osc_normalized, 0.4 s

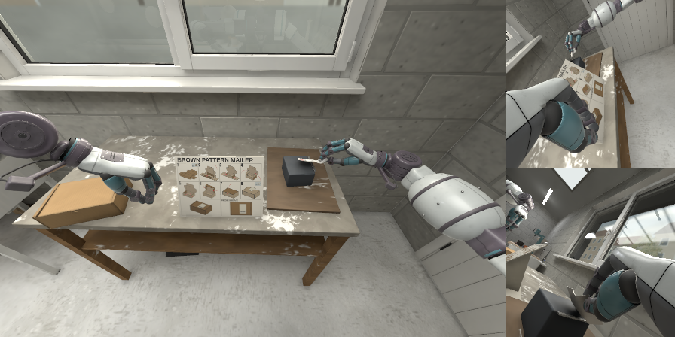R 754 -334 908, 40 70 -59, 29 51 81, 0, tips 22 50 152, 30 67 154, 6 66 154. L 554 273 965, -1 0 -100, -34 94 0, 0, tips 21 -50 153, 30 -65 154, 6 -63 154. Base. Head -4 43. Camera 229 -6 1361, 73 -5 -68, -7 -100 0

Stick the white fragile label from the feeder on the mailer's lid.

[-0.103, 0.060, 0.418, 0.016, -0.012, -0.165, 1.00, 0.000, 0.000, 0.000, 0.000, 0.000, 0.000, 0.000, 0.000, 0.000, 0.000, 0.000, 0.000, 0.000, 0.000, 0.000, 1.00, 0.000, 0.000, 0.000, 0.000, 0.000, 0.000, 0.000, 0.000, 0.000, 0.000, 0.000, 0.000, 0.000, 0.000]
